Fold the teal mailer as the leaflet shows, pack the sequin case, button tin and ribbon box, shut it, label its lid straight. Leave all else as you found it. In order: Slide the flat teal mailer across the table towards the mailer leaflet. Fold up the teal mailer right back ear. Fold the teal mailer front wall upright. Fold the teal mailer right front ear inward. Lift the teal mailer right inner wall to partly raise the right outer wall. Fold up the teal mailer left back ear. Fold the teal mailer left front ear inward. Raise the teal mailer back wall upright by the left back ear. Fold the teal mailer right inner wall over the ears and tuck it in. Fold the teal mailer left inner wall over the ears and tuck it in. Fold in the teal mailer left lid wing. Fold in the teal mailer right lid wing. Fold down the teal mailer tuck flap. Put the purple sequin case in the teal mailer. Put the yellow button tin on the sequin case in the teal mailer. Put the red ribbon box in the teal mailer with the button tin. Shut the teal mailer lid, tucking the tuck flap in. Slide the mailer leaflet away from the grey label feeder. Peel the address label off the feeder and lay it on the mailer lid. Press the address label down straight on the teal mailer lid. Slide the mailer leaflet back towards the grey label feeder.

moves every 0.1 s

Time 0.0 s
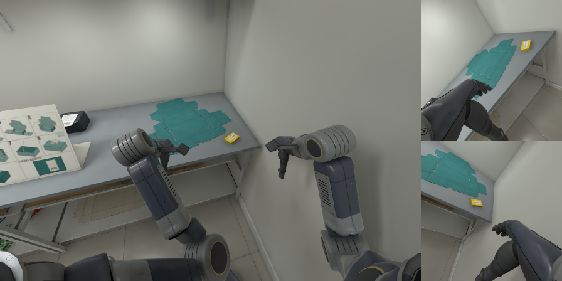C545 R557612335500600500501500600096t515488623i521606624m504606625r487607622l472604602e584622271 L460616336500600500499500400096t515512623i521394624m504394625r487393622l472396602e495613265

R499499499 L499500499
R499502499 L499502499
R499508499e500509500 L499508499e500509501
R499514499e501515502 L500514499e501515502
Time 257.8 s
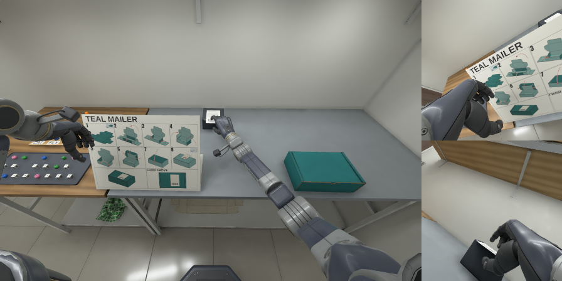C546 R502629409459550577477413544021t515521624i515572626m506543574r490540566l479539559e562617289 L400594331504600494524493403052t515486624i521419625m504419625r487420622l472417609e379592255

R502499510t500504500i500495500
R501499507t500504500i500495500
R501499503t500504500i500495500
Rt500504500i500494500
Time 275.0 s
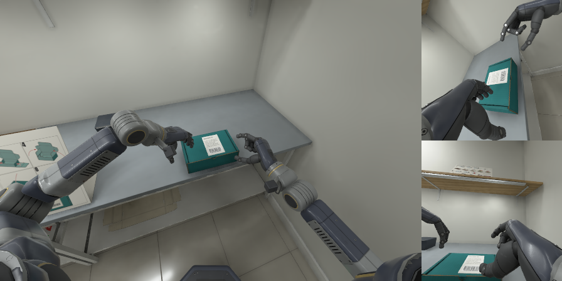C546 R524607347430546555509429570041t515508625i516586626m507543574r490540566l479539559e601618237 L469612345501600509438508422078t515500624i521407626m504407626r487406621l472406607e389590281

L459490476503489495500e478513451
L460490476503489495500e484514450
L463492478503490495500e489513451
L478495487502494497500
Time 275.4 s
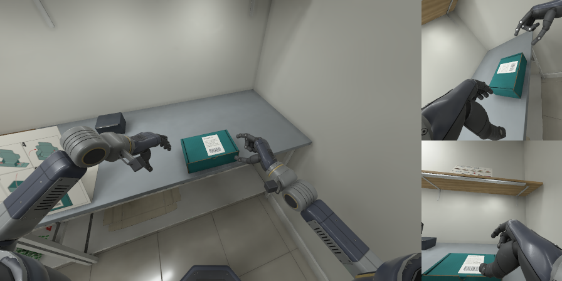C545 R524607347430546555509429570041t515508625i516586626m507543574r490540566l479539559e601618238 L453608336507599515452516414078t515500624i521407626m504407626r487406621l472405607e382596259

L493498496
hold
L501500500
hold
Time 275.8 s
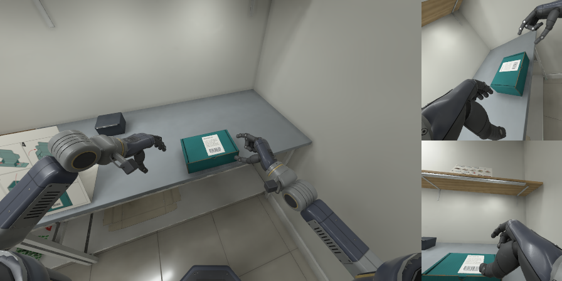C545 R524607347430546555509429570041t515508625i516586626m507543574r490540566l479539559e601618238 L450607334508598516455518413078t515500624i521407626m504407626r487406621l472405607e381597256

B500500506
B500500517
B500500530
B500500541
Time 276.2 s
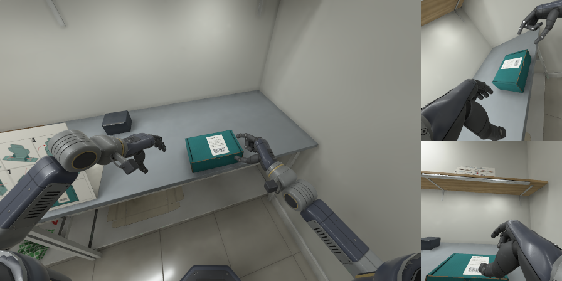C545 R524607347430546555509429570041t515508625i516586626m507543574r490540566l479539559e600618239 L450607334508598516455518413078t515500624i521407626m504407626r487406621l472405607e381596255

B500501551
B500501560
B500500567
B500500572
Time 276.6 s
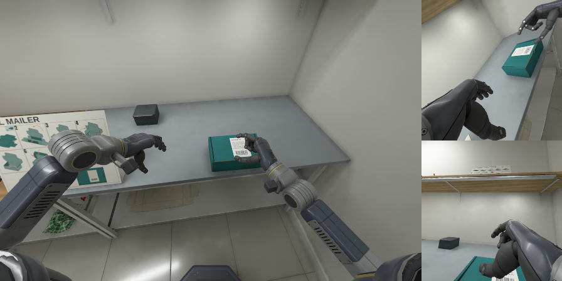C545 R524607347430546555509429570041t515508625i516586626m507543574r490540566l479539559e601618238 L450607334508598516455518413078t515500624i521407626m504407626r487406621l472405607e382596257

B500500575
B500501576
B500501574
B500501571
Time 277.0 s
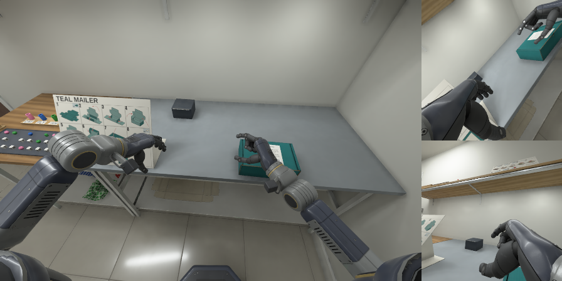C545 R524607347430546555509429570041t515508625i516586626m507543574r490540566l479539559e601618238 L450607334508598516455518413078t515500624i521407626m504407626r487406621l472405607e381597257

B499500566
B499500558
B500500549
B500500540
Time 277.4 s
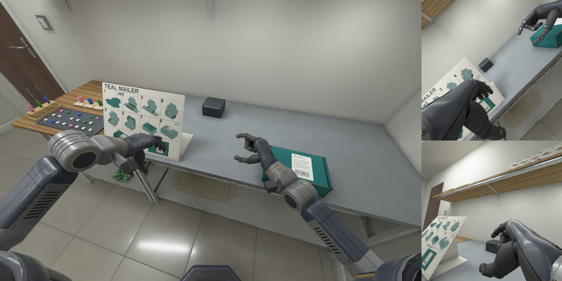C545 R524607347430546555509429570041t515508625i516586626m507543574r490540566l479539559e601618238 L450607334508598516455518413078t515500624i521407626m504407626r487406621l472405607e382597257

B500500529
B500500516
hold
hold
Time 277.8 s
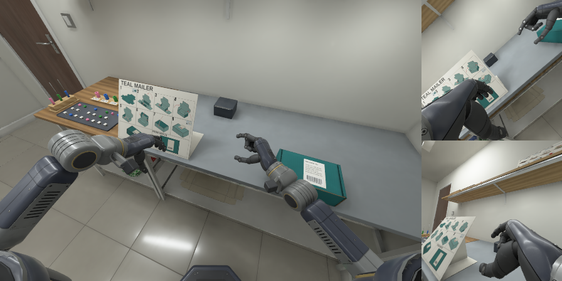C545 R524607347431546555509429570041t515508625i516586626m507543574r490540566l479539559e601618238 L450607334508598516455518413078t515500624i521407626m504407626r487406621l472405607e382597257

R495500506494501504500t500501500 B500500500
R488500512487502507500t500504500i500492500
R484501514484502508500
R484501515484502508500t500503500i500498500
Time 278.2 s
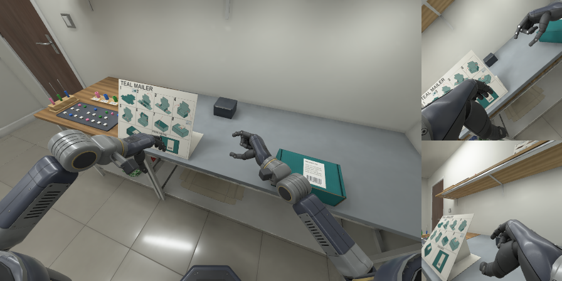C545 R520607351428548549516442580036t515511625i516580626m507543574r490540566l479539559e592625243 L450607334508598516455518413078t515500624i521407626m504407626r487406621l472405607e382596257

R485502515485502508500t500503500i500498500
R485502514485502507500t500503500
R485502514484503507500t500503500
R485501514484503508500i500496499
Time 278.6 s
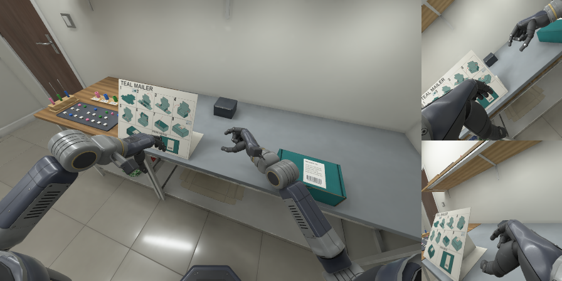C545 R513608358423551539524465591032t515514625i516578626m507543574r490540566l479539559e581629254 L450607334508598516455518413078t515500624i521407626m504407626r487406621l472405607e382596257

R485501514485502508500t500507499i500492499m500500498r500500498l500500499
R485501515485502508500t500501500i499500500m499500500r500500501l500500501
R485501515485502508500r500500501l500500501
R485501514485502507500m500500501r500500501l500500501
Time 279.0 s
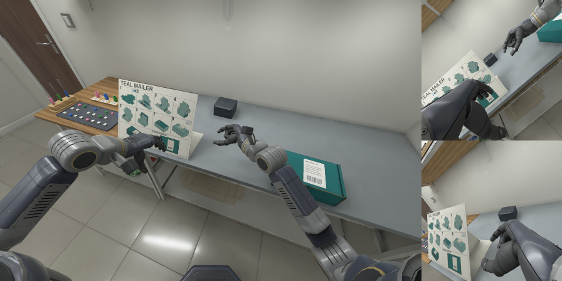C545 R506609364419549531529488595026t515518624i515575626m506543573r490540566l479539560e580625267 L450607334508598516455518413078t515500624i521407626m504407626r487406621l472405607e382596257

R485502514485503507500i500502500
R485502514485503508500e497485529
R484501514485502508500e496484528
R485501515485502507500e493485527
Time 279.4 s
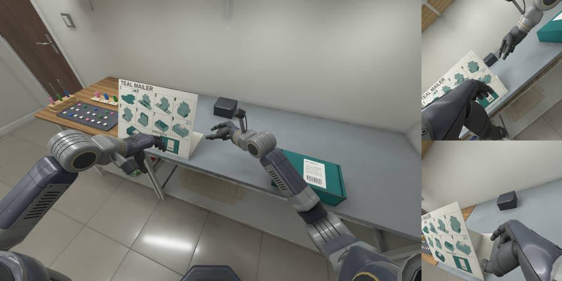C546 R498610371413545521532517593030t515516625i515578626m506543574r490540566l479539560e578619280 L450607334508598516455518413078t515500624i521407626m504407626r487406621l472405607e382597256

R485502514485502508500e491486525
R485502514485502508500
R485502514485502507500
R486501513486502507500
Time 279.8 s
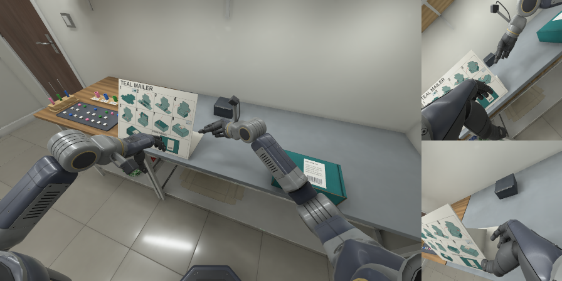C546 R492611377409540515531539587030t515516625i515578626m506543574r490540566l479539560e574613290 L450607334508598516455518413078t515500624i521407626m504407626r487406621l472405607e382596256

R492500508491501505500
R498500502
hold
hold
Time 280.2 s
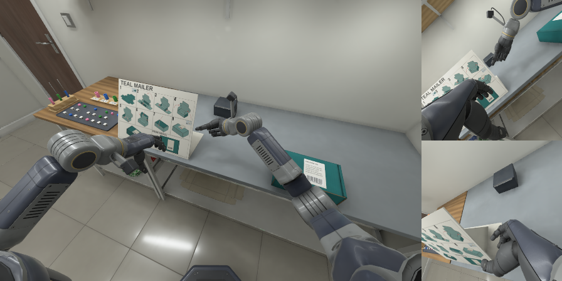C546 R489611379407536512530550581030t515516625i515578626m506543574r490540566l479539560e571611293 L450607334508598516455518413078t515500624i521407626m504407626r487406621l472405607e382596256

hold
hold
R501499498
hold
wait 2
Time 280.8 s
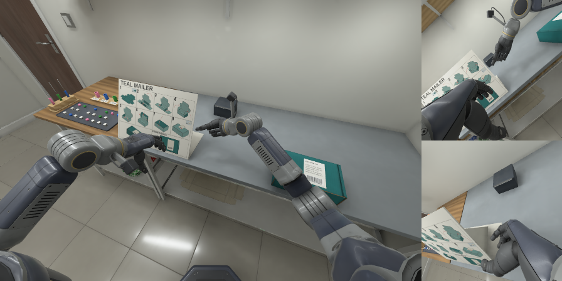C546 R489611379408536512530550581030t515516625i515578626m506543574r490540566l479539560e572611293 L450607334508598516455518413078t515500624i521407626m504407626r487406621l472405607e382596256

R488503502500501500500t500506500i500494500
R477507506
R477507507t500506500i500494500
R483505506t500505500i500493500
